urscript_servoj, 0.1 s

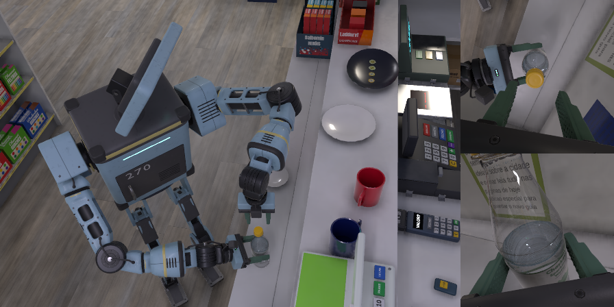R joints 67 6 -83 73 -88 12 -41, 483 205 93, 24 92 -30, 97 -26 -2, 70. L joints -52 140 70 101 -75 81 -158, 480 202 273, 1 0 -100, 57 82 0, 52. Torso joints 483. Camera 1151 -162 1469, -61 27 -75, 51 85 -10
servoj([1.1701, 0.1015, -1.4441, 1.2722, -1.5332, 0.2044, -0.7083]) # right
rq_move(93) # right
servoj([-0.9120, 2.4467, 1.2218, 1.7659, -1.3044, 1.4206, -2.7521]) # left
rq_move(135) # left
set_torso([0.483])

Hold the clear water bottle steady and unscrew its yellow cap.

rq_move(99) # right
